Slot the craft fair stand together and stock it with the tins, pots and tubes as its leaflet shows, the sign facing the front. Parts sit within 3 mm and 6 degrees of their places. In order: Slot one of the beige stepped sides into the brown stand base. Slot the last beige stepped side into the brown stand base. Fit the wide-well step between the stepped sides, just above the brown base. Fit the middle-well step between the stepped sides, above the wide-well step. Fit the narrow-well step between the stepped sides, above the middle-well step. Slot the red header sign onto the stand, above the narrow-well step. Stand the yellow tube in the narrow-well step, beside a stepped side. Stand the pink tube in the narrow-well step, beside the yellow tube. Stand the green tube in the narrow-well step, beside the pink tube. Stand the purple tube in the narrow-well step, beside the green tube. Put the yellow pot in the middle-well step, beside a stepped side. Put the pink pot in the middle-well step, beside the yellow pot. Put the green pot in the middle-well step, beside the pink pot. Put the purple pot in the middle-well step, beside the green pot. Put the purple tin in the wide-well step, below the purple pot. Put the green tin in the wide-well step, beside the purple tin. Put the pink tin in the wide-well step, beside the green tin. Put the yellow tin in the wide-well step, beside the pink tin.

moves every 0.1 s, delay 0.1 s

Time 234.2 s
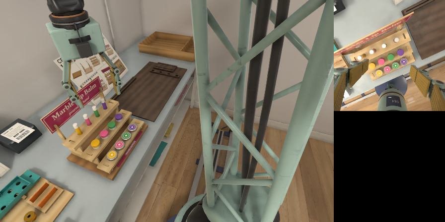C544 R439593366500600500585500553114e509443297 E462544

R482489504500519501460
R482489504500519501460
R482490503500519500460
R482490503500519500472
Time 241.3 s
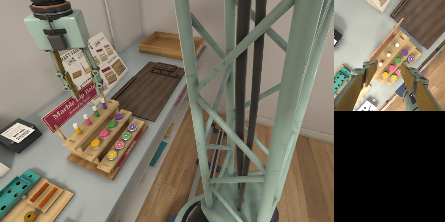C544 R430589368500600500598500521078e505444299 E462544

R518507496500481500540
R518507496500482500540
R517507496500482499540
R517507496500481499540
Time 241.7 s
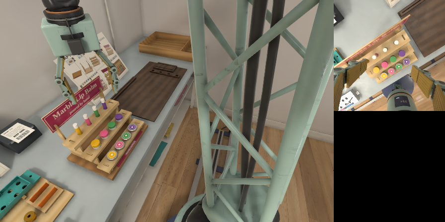C544 R437592366499600500588501547135e509443297 E462544

R517508496500481499500
R518509496500482499500
R518510497500482499500
R518509497500482499500
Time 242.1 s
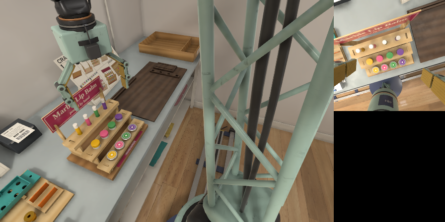C544 R444595365499600500572501569175e512442295 E462544

R517510496500481500500
R516511496501482500500
R516512497501484499500
R513511497500488499500
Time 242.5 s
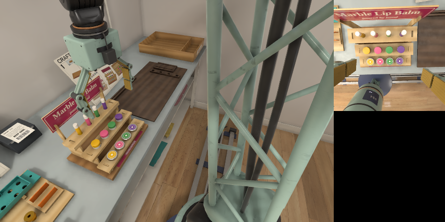C544 R451599363499600500550501586175e514442294 E462544

R508510498500492499500
R505507499500496499500
hold
hold
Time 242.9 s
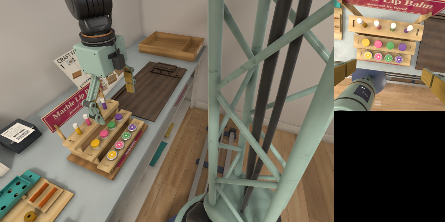C544 R456604362500600500538500592175e515442295 E462544

R500499499500500500500
hold
R500500500
hold
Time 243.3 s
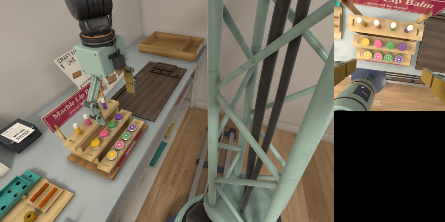C544 R456604362500600500538500592175e514442295 E462544

hold
hold
hold
hold
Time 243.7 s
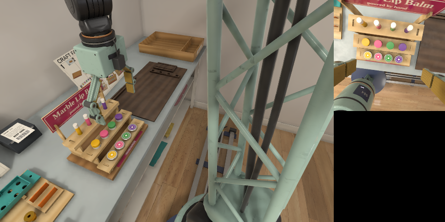C544 R456604362500600500538500592175e514442295 E462544

hold
hold
hold
hold
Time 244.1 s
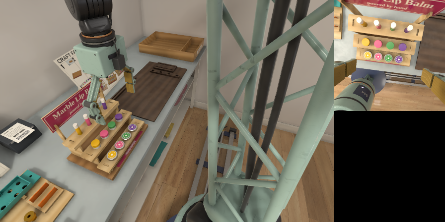C544 R456604362500600500538500592175e514442295 E462544

done
